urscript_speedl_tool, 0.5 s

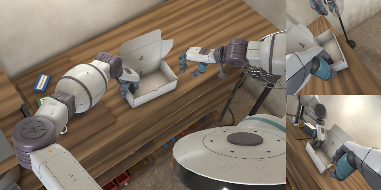R 251 1137 865, -15 98 9, -84 -17 51, 21, tips 21 37 153, 29 78 154, 6 78 154. L -10 1262 824, -16 98 -13, -76 -20 -62, 7, tips 21 -53 152, 30 -79 154, 6 -83 153. Base. Camera 2158, 4 84 54, 100 -5 0

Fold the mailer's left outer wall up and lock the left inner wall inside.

speedl(in_tool([0.001, 0.000, 0.000, 0.00, 0.00, 0.00]), a=5) # right
rq_move(198) # right
set_thumb([-0.001, -0.009, 0.000]) # right
set_index([0.000, 0.009, 0.000]) # right
set_middle([0.000, 0.008, 0.000]) # right
speedl(in_tool([-0.003, -0.006, 0.003, 0.16, -0.01, 0.08]), a=5) # left
rq_move(255) # left
set_thumb([-0.002, 0.006, 0.004]) # left
set_index([0.001, -0.002, 0.002]) # left
set_middle([0.000, 0.000, 0.000]) # left
set_base([0.000, 0.000, 0.000])
